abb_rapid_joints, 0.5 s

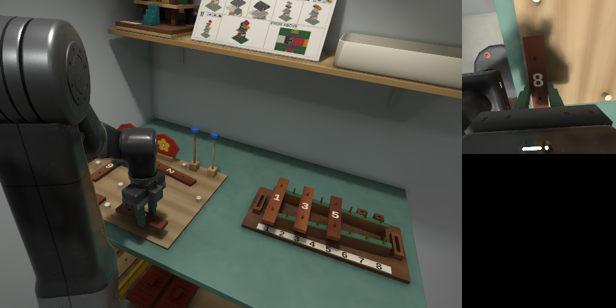R joints -34 12 111 1 57 -55, 361 131 55, 0 1 -100, 100 -3 0, 33. Torso joints 264. Base. Camera -81 -255 606, 80 30 -51, 40 -91 9
MoveAbsJ [-33.6,12.0,110.6,0.8,56.8,-55.3], vmax, fine, tool0;
g_MoveTo 33.0;
Set_torso [264.0];
Set_base [0.0,0.0,0.0];

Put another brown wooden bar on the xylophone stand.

MoveAbsJ [-14.7,10.4,104.5,0.5,64.7,-59.8], vmax, fine, tool0;
g_MoveTo 23.5;
Set_base [-0.1,-0.1,0.0];
